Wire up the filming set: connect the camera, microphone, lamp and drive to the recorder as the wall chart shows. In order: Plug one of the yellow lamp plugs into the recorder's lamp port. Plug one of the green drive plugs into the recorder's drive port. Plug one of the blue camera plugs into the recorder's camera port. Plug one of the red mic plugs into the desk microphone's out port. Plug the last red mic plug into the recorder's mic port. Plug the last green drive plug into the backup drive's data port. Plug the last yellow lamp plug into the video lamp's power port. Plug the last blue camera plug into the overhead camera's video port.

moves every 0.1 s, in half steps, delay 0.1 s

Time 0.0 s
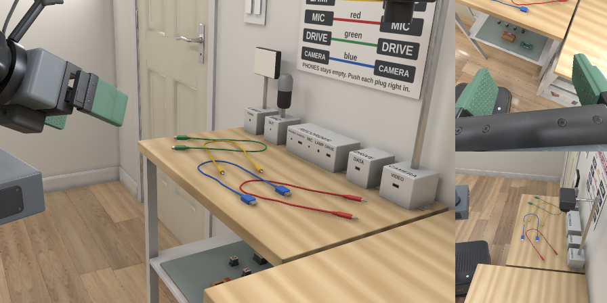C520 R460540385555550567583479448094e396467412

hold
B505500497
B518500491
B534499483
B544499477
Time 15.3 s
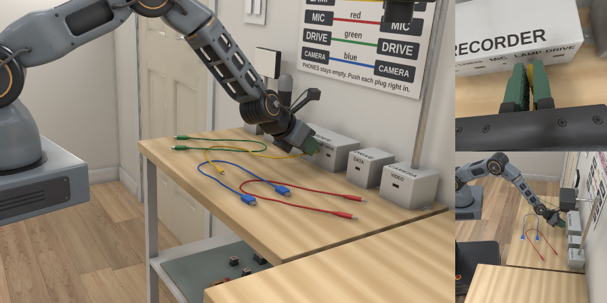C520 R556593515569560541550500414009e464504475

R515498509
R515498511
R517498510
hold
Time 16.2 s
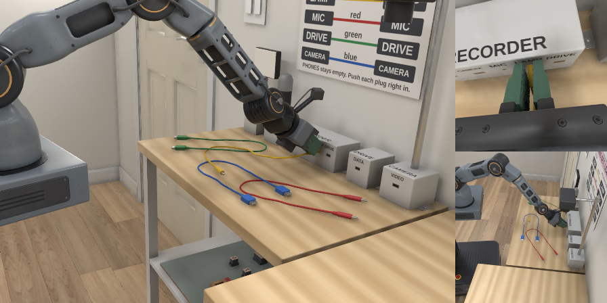C520 R558593516569560540550500414009e465505475

hold
R498498501
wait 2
R498500501500500500510
hold
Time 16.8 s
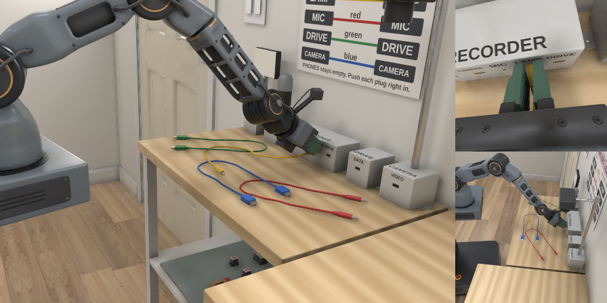C520 R558593516570559540550500414009e465505475

hold
hold
hold
hold
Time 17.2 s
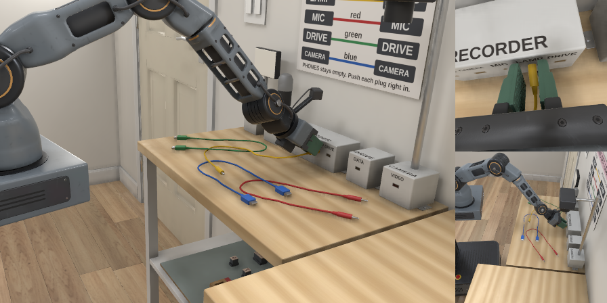C520 R558593516570559540550500414019e464505475

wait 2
R497492497
R490482498500498500516
R474466500500490500500
R460456508500482500500
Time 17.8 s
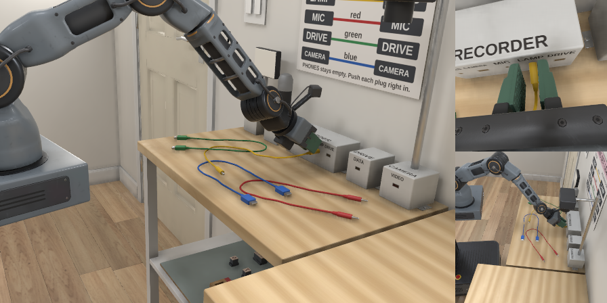C520 R556590516569559541552500414019e464503475

R453464517500474500500
R454480525500466500500
R458492528500462500500
R459496528500460500500
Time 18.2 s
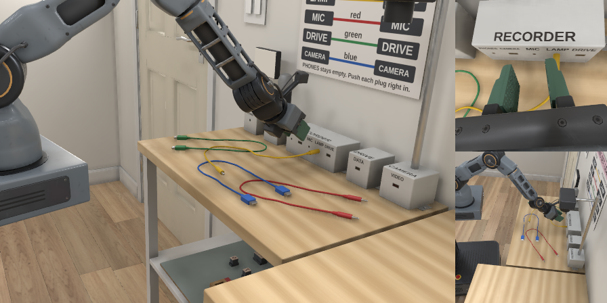C520 R547584520559559555568500427035e459495473

R458498528501460502500
R458500530499462503500
R460500529498462501500
R460502529500460500500
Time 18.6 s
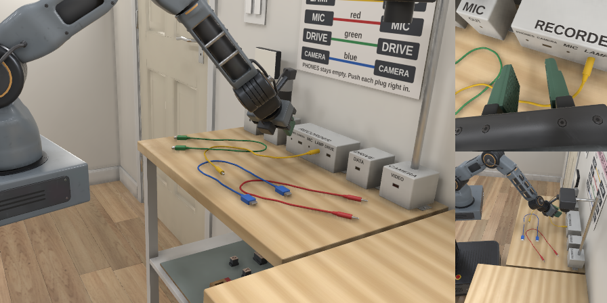C520 R538583526541560569586500449035e459494472

R459502528500460500500
R459500528500462500500
R459500528500462500500
R459500528501462502500
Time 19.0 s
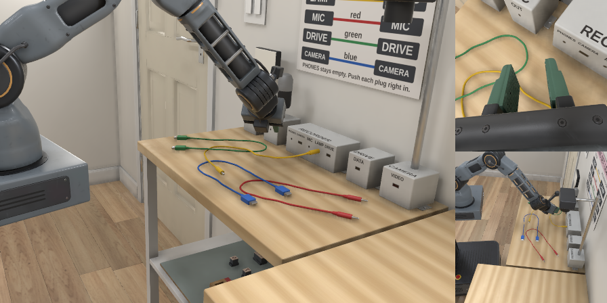C520 R529583532520560578597499475035e460496473

R459500528501462502500
R459500528500462500500
R461500525500462500500
R461500525498462501500
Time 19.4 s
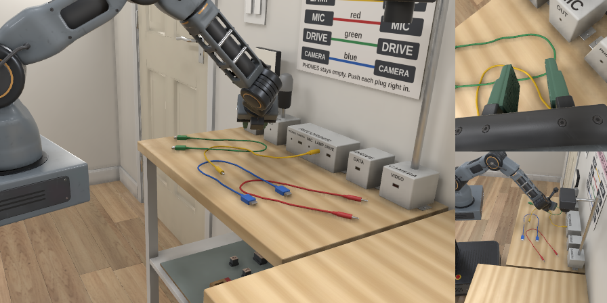C520 R521583538497560580600500503035e461498475

R461500525498462501500
R459500526500462500500
R460500523500462500500
R460498523500462500500
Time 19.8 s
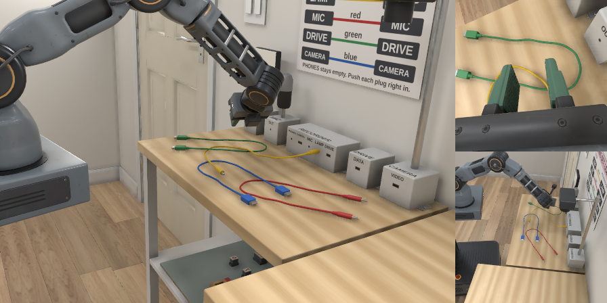C520 R512584543475561576595500531035e461502479

R461500525500462500500
R461500525500462500500
R460500523500462500500
R461500520500462500500
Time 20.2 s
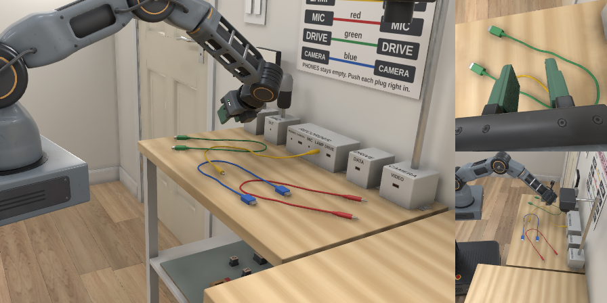C520 R503583549455561565582500557035e462506483

R461502520500462500500
R462500522500462500500
R462500522500462500500
R463500522500462500500
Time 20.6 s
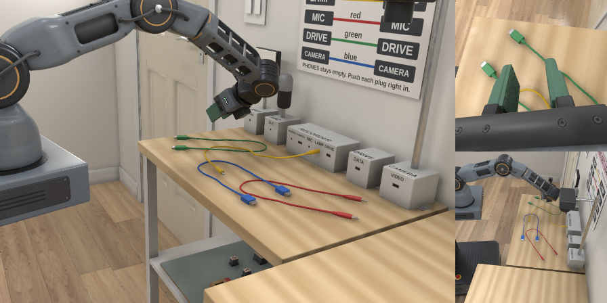C520 R495583553439561550563500578035e461512489

R463502522500462500500
R462504522500462500500
R461510520500462500500
R463518520499464498500
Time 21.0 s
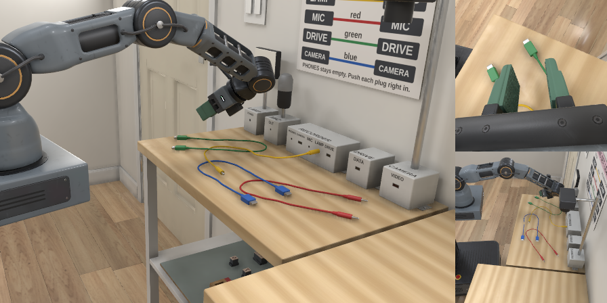C520 R487584558427561531539500592035e460520496

R469532519500470500500
R476544514500478500500
R488538507
R496520502
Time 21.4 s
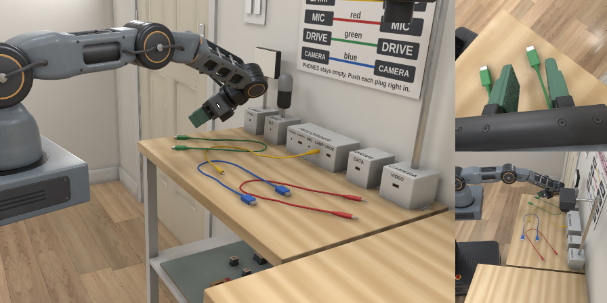C520 R481592561423562515520500598035e458532502

R500508500
hold
hold
hold
R484508504501504502497
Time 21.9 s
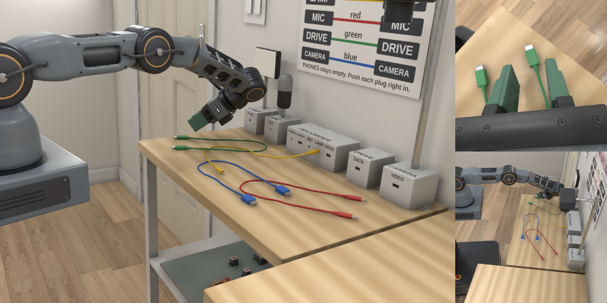C520 R481593562423562516520500598035e458534502

R468518507502508504500
R460528508500510504500
R466534507500510504500
R477530507
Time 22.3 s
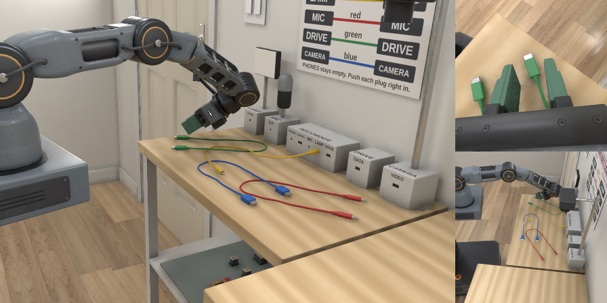C520 R475597563422560519524500597032e457529503

R489518505
hold
R500502500
R500500500500500500468
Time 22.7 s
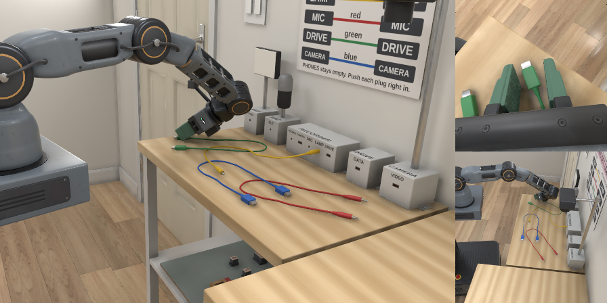C520 R472601564422559521527500596032e456529504

hold
hold
hold
hold
hold
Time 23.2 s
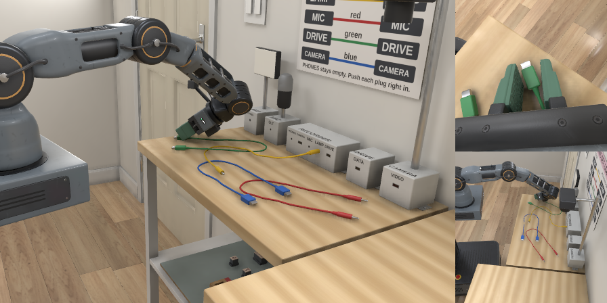C520 R472601564422559521527500596021e456529504

hold
hold
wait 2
R501496497
R503488497
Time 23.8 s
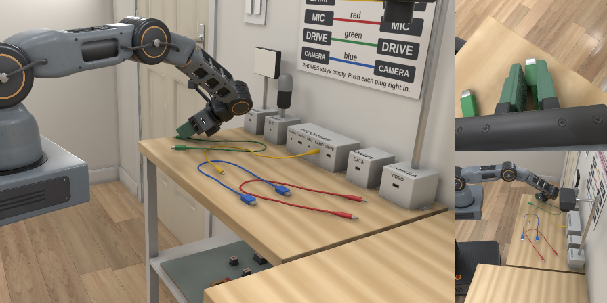C520 R472601564422559521527500596016e456529504

R508470492502504499500
R514456488500508500500
R524448479500520500500
R533450476500530500500
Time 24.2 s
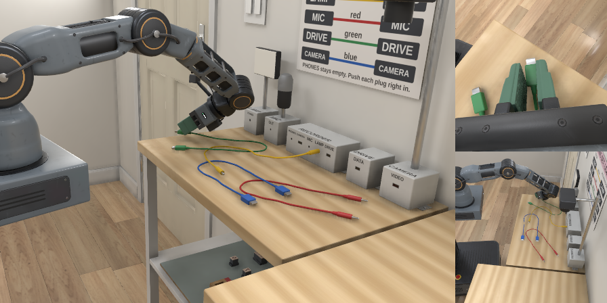C520 R474595562423559524530500595016e456524502

R538460471500536500500
R538476471500538500500
R540486471500538500500
R542490470500538500500
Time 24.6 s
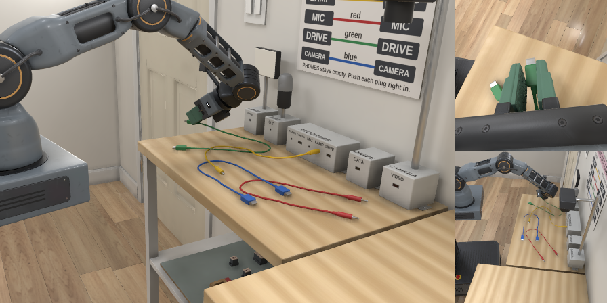C520 R481587557431559543553500585016e457511494

R541494468500538500500
R541498468500538500500
R542500470500538500500
R544500469500538500500
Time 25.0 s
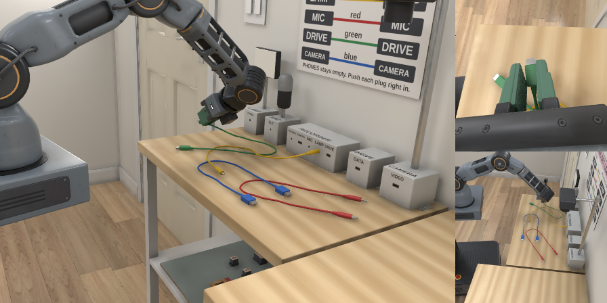C520 R490586550446559560574500567016e459504487

R543500467500538500500
R543500467500538500500
R543500467500538500500
R543500467500536500500
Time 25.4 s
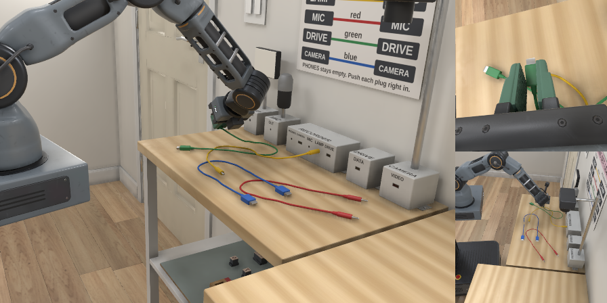C520 R499586543465559573590500543016e459499480

R544500465500536500500
R544500465500538500500
R544500465499538498500
R542500465499538498500
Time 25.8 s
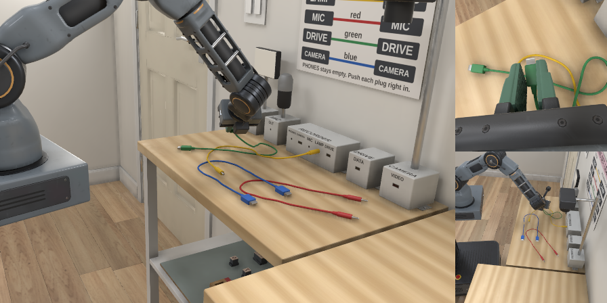C520 R509586535486559580599500517016e459496475

R545500466500538500500
R544500465500538500500
R543500463500538500500
R544500465500538500500
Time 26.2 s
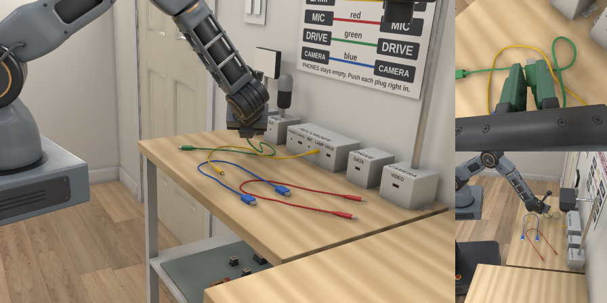C520 R518586528509559580599500489016e459493471

R543500463500538500500
R543500463500538500500
R543500463500540500500
R543500463500540500500
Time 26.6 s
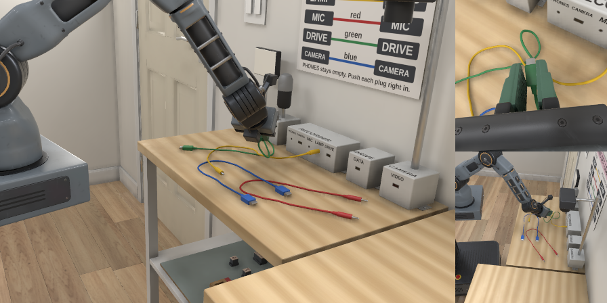C520 R527586520531559575592500461016e458492468

R542500461498538501500
R542498461497538499500
R543500463499538498500
R545502462500538500500
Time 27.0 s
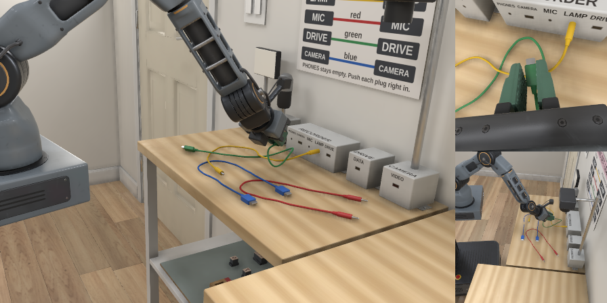C520 R536586511551559562577500437016e458491467

R551504462500538500500
R555510465500536500500
R558522483500528500500
R557530502499518498500
